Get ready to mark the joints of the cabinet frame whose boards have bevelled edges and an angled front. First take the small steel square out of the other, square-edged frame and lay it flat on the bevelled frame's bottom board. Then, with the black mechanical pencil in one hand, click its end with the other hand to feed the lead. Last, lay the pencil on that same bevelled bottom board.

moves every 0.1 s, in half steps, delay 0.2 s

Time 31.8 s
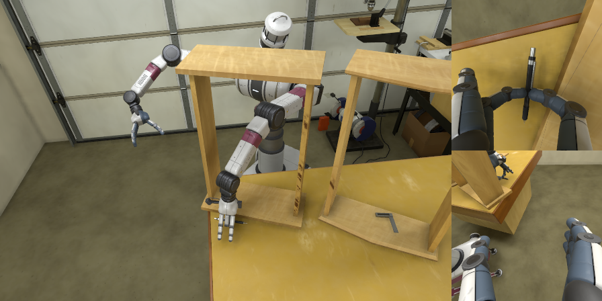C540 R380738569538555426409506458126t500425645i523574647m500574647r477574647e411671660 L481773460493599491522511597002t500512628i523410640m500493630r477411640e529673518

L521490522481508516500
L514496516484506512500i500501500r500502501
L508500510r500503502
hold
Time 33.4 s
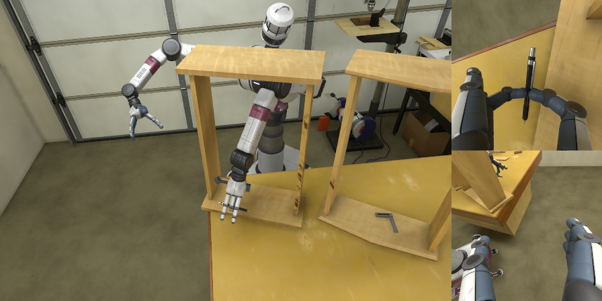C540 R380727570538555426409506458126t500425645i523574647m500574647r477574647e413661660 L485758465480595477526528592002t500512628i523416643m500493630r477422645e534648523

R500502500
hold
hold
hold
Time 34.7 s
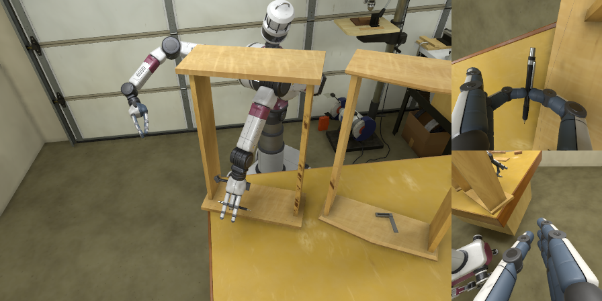C540 R380727569538555426409506458000t500520644i523514656m500529658r477514656e413660659 L485758465480595476526528592002t500512628i523416643m500493630r477422645e534647523

Rt500499497i500494486m500476485r500494486
Rt500489500i500496467m500478466r500496467
Rt500480502i500501459m500486455r500501459
Rt500483501i500507468m500487464r500507468
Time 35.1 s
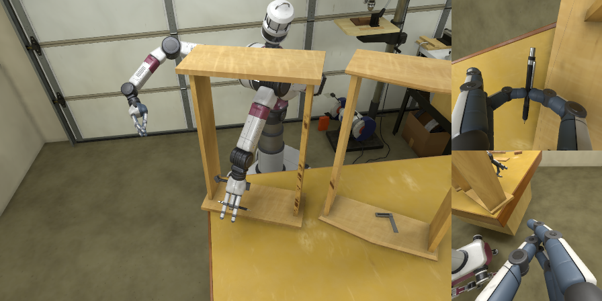C540 R380727569538555426409506458000t500518644i523504647m500526653r477504647e413660659 L485758465480595476526528592002t500512628i523416643m500493630r477422645e534647523

Ri500508485m500488472r500508485
Rt500492500i500504495r500504495
Rt500495500i500503498m500500496r500503498
R504500499500498500500t500499500m500499498 L501498502
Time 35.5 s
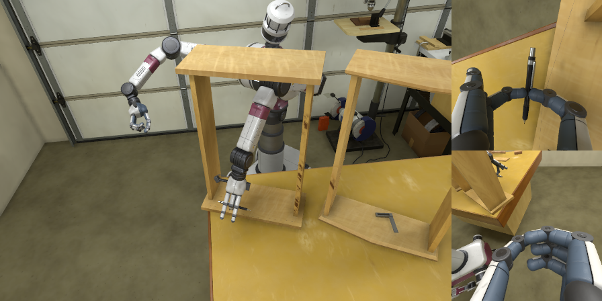C540 R380727569538555426409506458000t500501644i523509609m500513611r477509609e413660659 L485758465480595476526528592002t500512628i523416643m500493630r477422645e534647523

R524500494498490499500 L503496511500504500500
R551500489496482501500t500500501m500499499 L506492522500506500500
R577500484493474502500m500499499 L511486534501506498500
R595498480493468502500 L513480543501508498500
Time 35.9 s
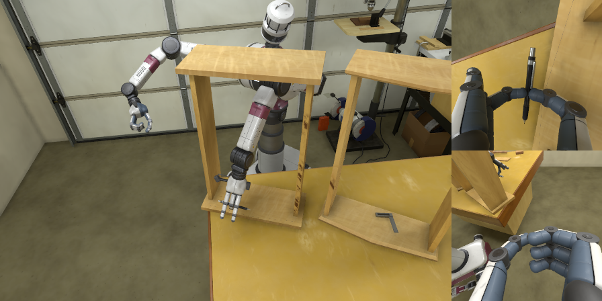C540 R384727569542554427412506454000t500499644i523511608m500513609r477511608e413660659 L486757466479595477528528592002t500512628i523416643m500493630r477422645e534645524

R603496480493464502500 L514478549501510498500
R605496481491462502500t500501500m500499499 L513476551500512500500
R604498483491462504500 L516474556501512498500
R606498485491464504500 L517474559501510498500
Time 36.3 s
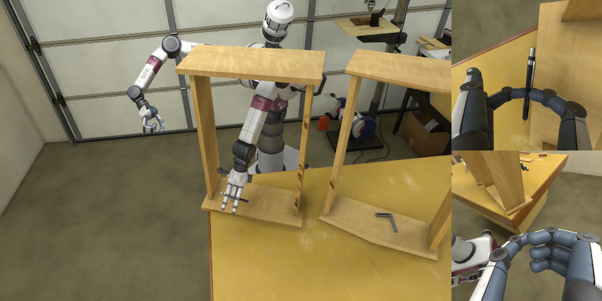C540 R404726565557552436425501434000t500499645i523511608m500512609r477511608e413658657 L488753476479595478534528590002t500512628i523416643m500493630r477422645e536637529

R606496485491464504500 L516472562501512498500
R603496487489464503500 L518472563501512498500
R603498487489464503500 L518470565502514499500
R605498487491464504500 L519470569502514499500
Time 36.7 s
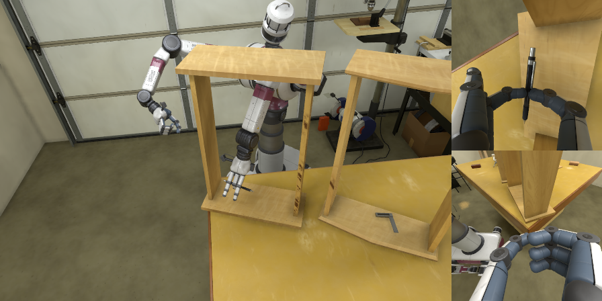C540 R426726562570550449445494417000t500500645i523511608m500511608r477511608e414656652 L492747488478595479541529586002t500512628i523416643m500493630r477422645e540627535

R605496487491464502500 L522468572500514500500
R605496487489464501500 L523468577500516500500
R605496487489464501500 L522466580501518498500
R605496487490464499500 L523464585501520498500
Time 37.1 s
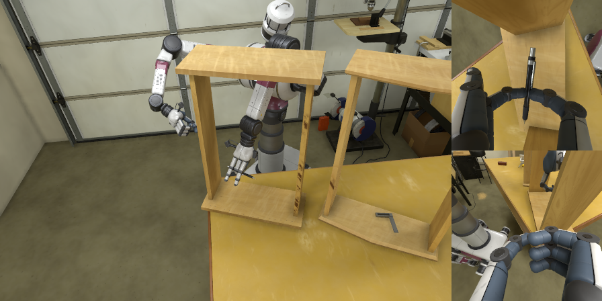C540 R449725559581548466468487406000t500500645i523511608m500511608r477511608e416655644 L496741503476595482550529582002t500512628i523416643m500493630r477422645e545618544

R605496487490464499500 L526464588501520498500
R606496485490466499500 L526464588501522498500
R598498483492470498500 L525468583501520498500
R586498482495474496500 L521472574502518501500
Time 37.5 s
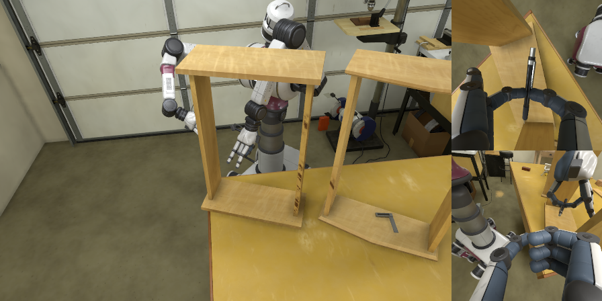C540 R474724557588547487497478402000t500500645i523511608m500511608r477511608e420655631 L502732524474595485563529572002t500512628i523416643m500493630r477422645e552609555

R565500480497482497500 L514480554502514501500
R545502481498490499500 L508488531502510499500
R522500487498496499500 L503494513501504498500
L501498504
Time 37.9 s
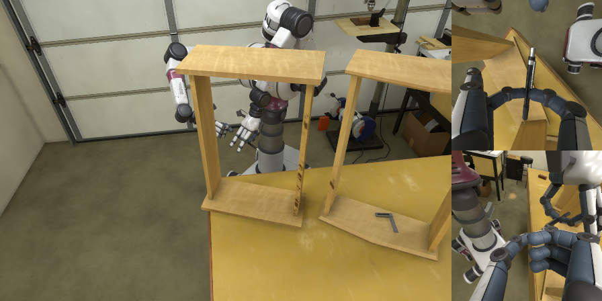C540 R489724553589545498511476404000t500500645i523511608m500511608r477511608e425656620 L505728535473595488570529565002t500512628i523416643m500493630r477422645e558604562

hold
hold
hold
R508502494
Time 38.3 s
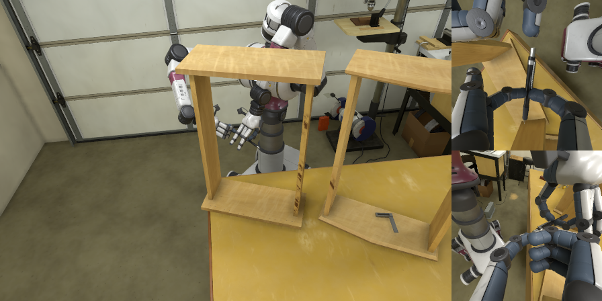C540 R490724552589545499511475404000t500500645i523511608m500511608r477511608e425656620 L506727536473596488571528565002t500512628i523416643m500493630r477422645e558604562

R517504490
R518504486
R514502487
R509500488
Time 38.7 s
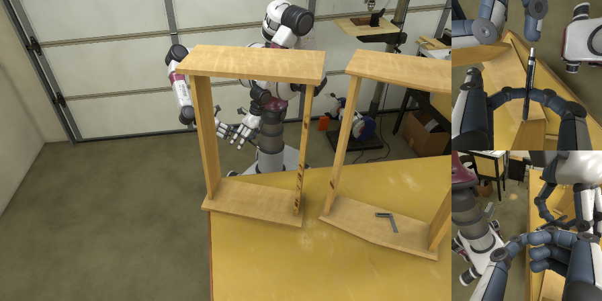C540 R492725551589545499511475404000t500500645i523511608m500511608r477511608e426657618 L506727536473596488570528565002t500512628i523416643m500493630r477422645e558604562

R506500491
R506500491t500501500
R506502491t500502500
hold
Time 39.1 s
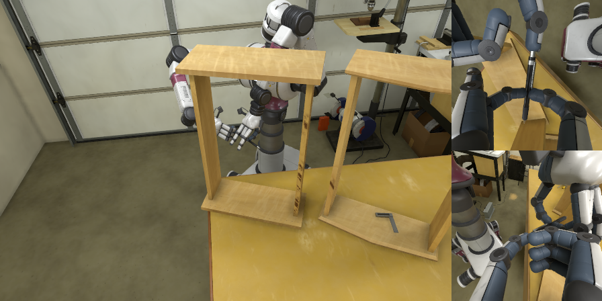C540 R493725549589545499511475404000t500498645i523511608m500511608r477511608e427657616 L506727536473596488570528565002t500512628i523416643m500493630r477422645e558604562

R505500497t500504499
Rt500506498
hold
Rt500507498
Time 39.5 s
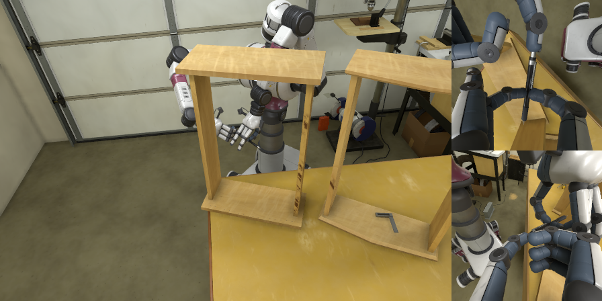C540 R493725549589545499511475404000t500496646i523511608m500511608r477511608e427657616 L506728536473596488571528565002t500512628i523416643m500493630r477422645e559604562

R496500507t500507497 L502502499
R481498524t500508497 L517508492501500498500
R471496538 L521528493505496489500
R467494539t500501500 L513556499512494478500
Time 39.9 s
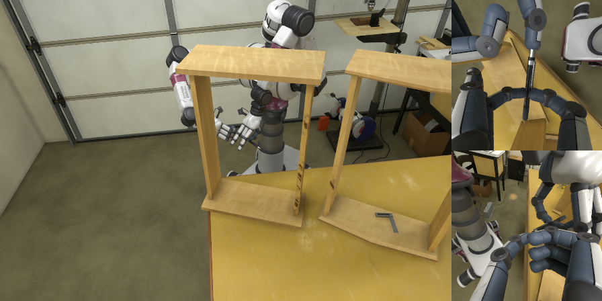C540 R492725551589545499511475404000t500502645i523511608m500511608r477511608e426657618 L507728535473596488571528565002t500512628i523416643m500493630r477422645e559604561

R468496535t500497501 L506576500518492472500
R473498530 L508582492523490469500
R481498524 L532572488524490473500
R487498519 L566560485520492479500
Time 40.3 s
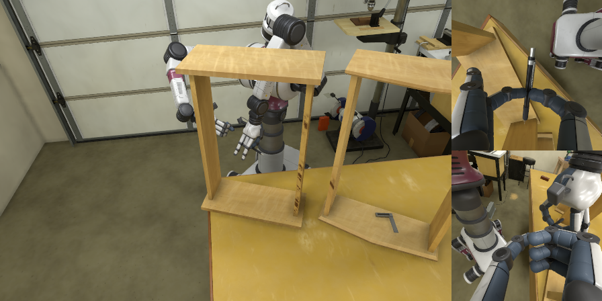C540 R485724558589545498511475404000t500502645i523511608m500511608r477511608e423655626 L510742534492600499570506571002t500512628i523416643m500493630r477422645e546613552

R490498514 L592544488516494486500
R492498508 L606532491513494491500
L609522494510494492500
R499500502 L611516495508496494500
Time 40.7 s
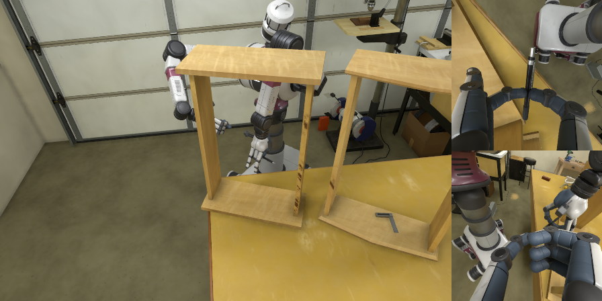C540 R483723561589545498511475404000t500501645i523511608m500511608r477511608e421655629 L531753532504599513565488575002t500512628i523416643m500493630r477422645e548620538

L611514497507496496500
L611512497507498496500
L611510495505498495500
L611508495505498497500
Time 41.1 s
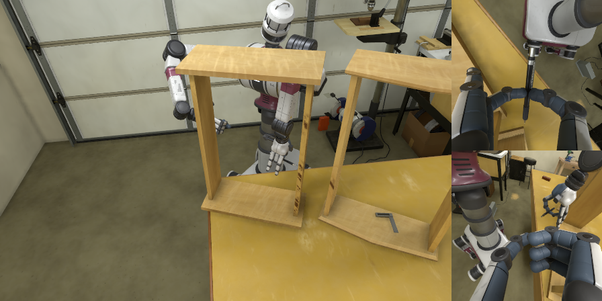C540 R483723562589545498511475404000t500501645i523511608m500511608r477511608e421654629 L551756531505598519563482575002t500512628i523416643m500493630r477422645e561621528

L611508495503498497500t500491495m500516488r500501500
L612506493503498497500
L612506493503498497500
L612506491503498497500
